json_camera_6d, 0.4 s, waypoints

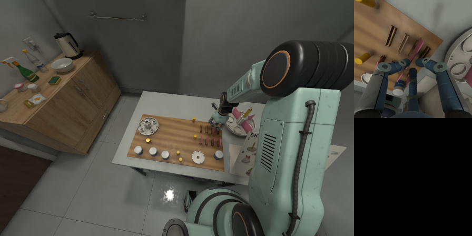R 257 50 785, 0 56 83, 99 13 -9, 14, tips 0 -15 147, 13 7 146, -13 8 146. Base. Camera 1559, 0 -56 -83
{"arm": {"position": [0.257, 0.050, 0.785], "rotation": [0.154, -0.821, 0.550, 0.988, 0.125, -0.089], "gripper": 0.014, "thumb": [0.000, -0.015, 0.147], "index": [0.013, 0.007, 0.146], "middle": [-0.013, 0.008, 0.146]}, "base": [0.000, 0.000, 0.000]}

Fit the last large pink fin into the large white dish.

{"arm": {"position": [0.257, 0.058, 0.797], "rotation": [0.153, -0.821, 0.550, 0.988, 0.125, -0.087], "gripper": 0.024, "thumb": [0.000, -0.020, 0.147], "index": [0.017, 0.010, 0.146], "middle": [-0.017, 0.010, 0.146]}, "base": [-0.001, 0.000, 0.000]}
